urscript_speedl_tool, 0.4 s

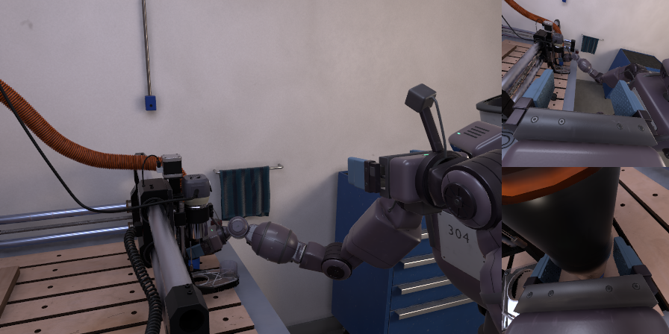R -206 592 1241, -93 33 -15, -16 0 99, 84. L 197 142 559, -28 10 95, 96 -4 28, 94. Camera 685, 0 24 97, 100 1 0

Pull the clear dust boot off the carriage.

speedl(in_tool([-0.002, -0.038, -0.160, 0.00, -0.25, 0.00]), a=5) # right
rq_move(2) # right
speedl(in_tool([0.000, 0.000, 0.000, 0.00, 0.00, 0.00]), a=5) # left
rq_move(0) # left
